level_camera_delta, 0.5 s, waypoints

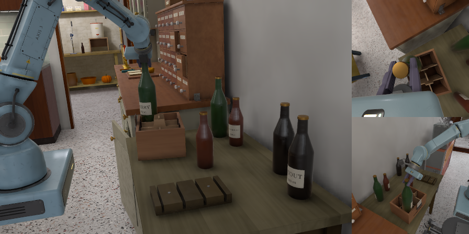R -121 127 1276, 7 72 69, 99 0 -11, 27. Base. Camera 467, -2 27 96, 100 6 0

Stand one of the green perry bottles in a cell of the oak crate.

R500560500500500499474 B500500500
